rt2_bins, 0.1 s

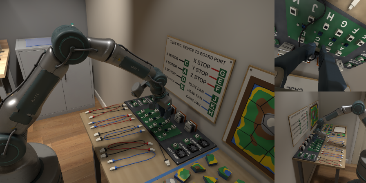R 653 260 61, 28 20 -94, -52 85 3, 15. Base. Camera 431 -500 628, 9 87 -49, 100 -8 5

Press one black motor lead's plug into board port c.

0 128 128 128 128 128 128 255 128 128 128
